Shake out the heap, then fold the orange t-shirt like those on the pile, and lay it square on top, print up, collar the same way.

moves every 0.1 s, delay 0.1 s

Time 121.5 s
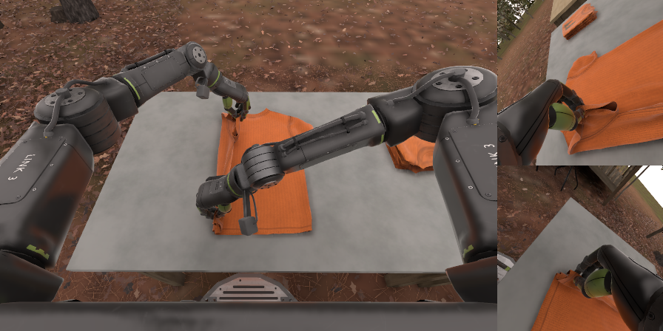C555 R481628302500600500400500507000t517545622i521559626m503555625r487550621l472551610e575552312 L493620381500600500402500482000t515449620i520440626m503442624r488447622l473445609e434561314 E500555

R506503499 L513508499500501500500
R505504499 L511509498
R505504499 L510510498
R504504499 L508510499
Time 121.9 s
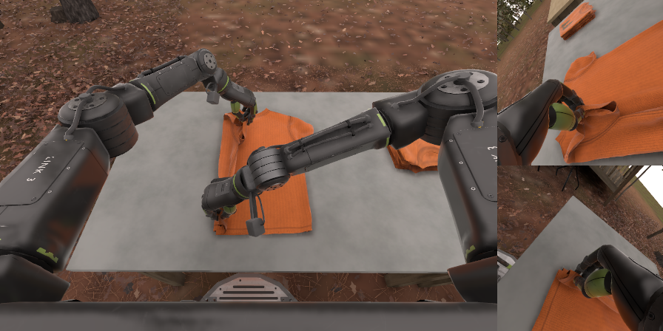C555 R483630302500600500400500506000t517545622i521559626m503554625r487550621l472551610e577553312 L498625381500600500402500483000t515449620i520440626m503442624r488447622l473445609e440564314 E500555

R503504499 L507510498
R502504499 L505509498
R502504499 L503508499501501500500
R502504499 L502508499
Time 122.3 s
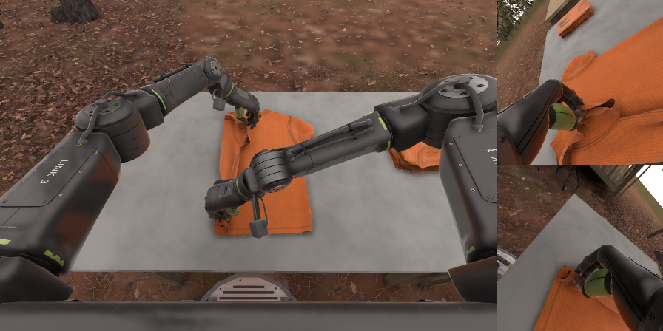C555 R484632303500600500400500506000t517545622i521559626m503554625r487550621l472551610e578555311 L501630381500600500401500483000t515449620i520440626m503442624r488447622l473445609e445567314 E500555

R501504499 L502508498
R500504498 L502508498
R500503498 L500506498
L499503498
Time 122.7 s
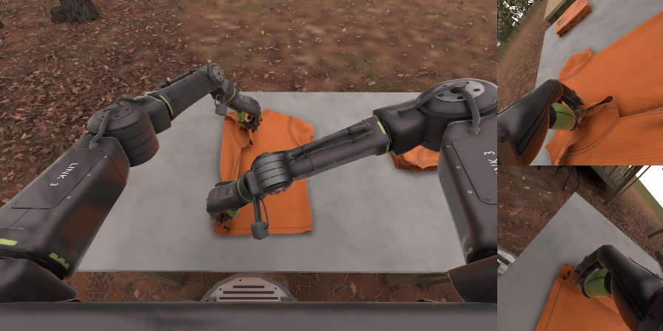C555 R484634302500600500400500506000t517545622i521559626m503554625r487550621l472551610e578556311 L501633381500600500401500484000t515449620i520440626m503442624r488447622l473445609e447569313 E500555

hold
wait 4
R499500499 L499499498
hold
hold
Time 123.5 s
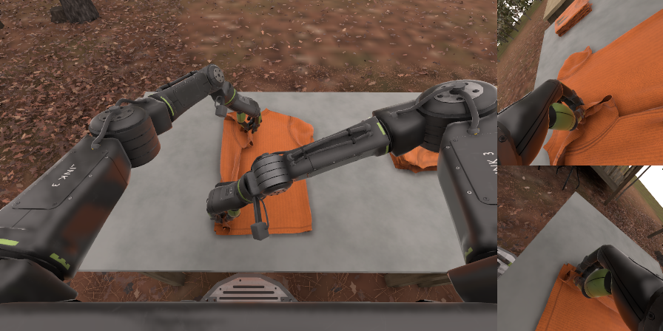C555 R484635302500600500400500506000t517545622i521559626m503554625r487550621l472551610e578557311 L501634381500600500401500484000t515449620i520440626m503442624r488447622l473445609e447569313 E500555

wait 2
L500498498
L501498498500500499500
L502498498
R500498499 L504499498500499498500
L505499499500499497500
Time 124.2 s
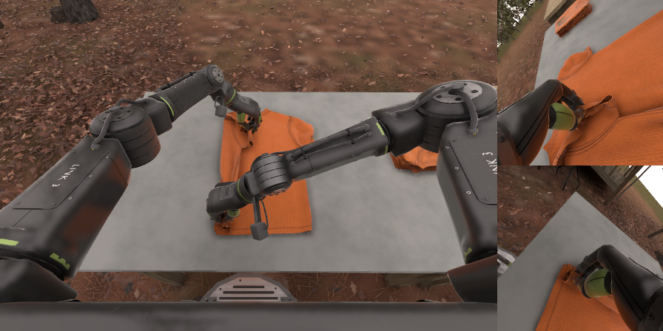C555 R484635302500600500400500506000t517545622i521559626m503554625r487550621l472551610e578556311 L502634381501600500401501483000t515449620i520440626m503442624r488447622l473445609e448569313 E500555

L505499498501499497500
R500498499 L505498498501499497500
L504498499501499497500t506472481
Rt503526486i499478491m501491496r500502500l500502500 L505498499501499497500t504480488i500522491m501508496r500499500l500499500
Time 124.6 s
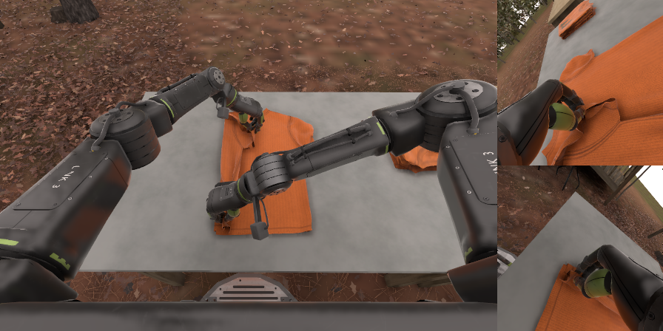C555 R484634302500600500400500506000t517545622i521559626m503554625r487550621l472551610e578556311 L504634381506600501402506482000t515449620i520440626m503442624r488447622l473445609e447570313 E500555

Rt500506497i500490496m501499498r500506500l499507500 L504498498501499496500t501500499i500510496m501502499r500495500l500495500
R501498499t499492502i500499499m501503500r500509500l500508500 L503498498501499496500t499515504i499502499m501498501r500493500l500493500
R502498499500500499500t498488502i500502499m501506500r500509500l500510500 L503498498501499496500t498520505i497497500m500495501r500492500l500493500
R503498499500500498500t498487502m501506500r500506500 L504497498501499495500t499521504i499496500m500494501r500494500l500494500
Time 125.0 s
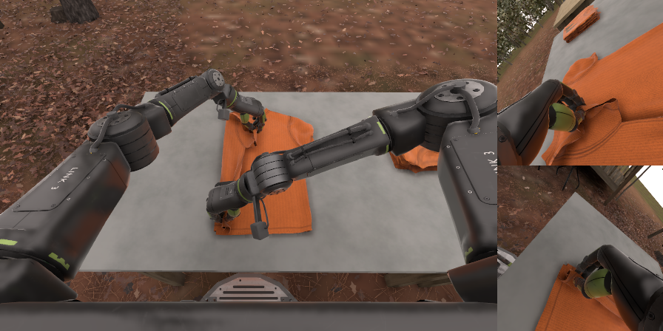C555 R485634302500600500400500506002t516541623i521558625m504557625r487557621l472558610e578556311 L507633381511599502403512481001t515457622i521442625m504442625r488442622l473440609e445572312 E500555

R503499499500500498500t499490501i500505500m500506500r500505500l500506500 L503497499501498494500i500494500m500495500r500495500l500495500
R503498499500500498500t500496500m500503500 L503496499501498494500t500505500m500496500r500496500l500496500
R503498499500500498500t500497500i500504500m500503500r500504500l500504500 L503497498501498495500t501502500i500495500m500496500r500495500l500495500
R504498499500500498500 L504496498502498495500m500496500r500496500l500496500
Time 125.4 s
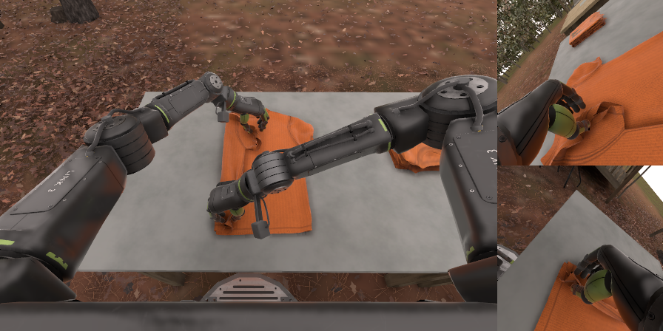C555 R486633303503600500400503506018t515530624i521563625m504563625r487563621l472565610e578554311 L508632381519598504404520478023t514473625i521435625m504435625r488435622l472433609e442574312 E500555

R505499498500500498500t500496500i500504500m500504500r500504500l500504500 L504496499502498495500t500504500i500495500m500495500r500495500l500494500
R505498499500500498500 L504497499501498495500r500496500l500496500
R505498499500500498500t500496500i500504500m500504500r500504500l500504500 L505497498501498496500t500505500i500496500m500496500r500495500l500496500e498502500
R505498499500500498500 L505497499501498496500t500504500i500496500m500497500l500497500e499500500
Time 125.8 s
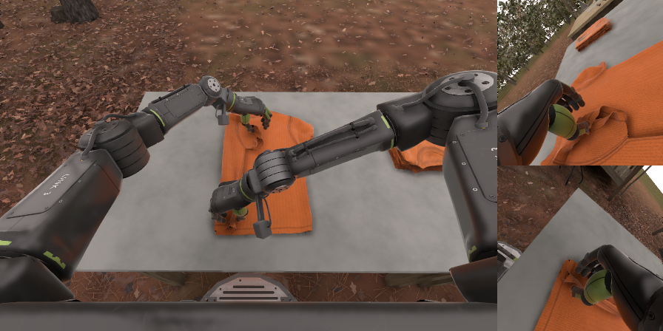C555 R488633302506600499400506506026t515526624i521567625m504567625r487567621l472569610e579552311 L511632381526596507407527476031t515476624i521430625m504430625r488429622l472427609e439576311 E500555

R505499499500500498500 L505497499501498496500
R505499499500500498500e499493501 L506498499501498497500
R506499499500500498500 L508497499501498498500m500499500r500499500l500499500
R507498499500500498500 L510497499501499498500
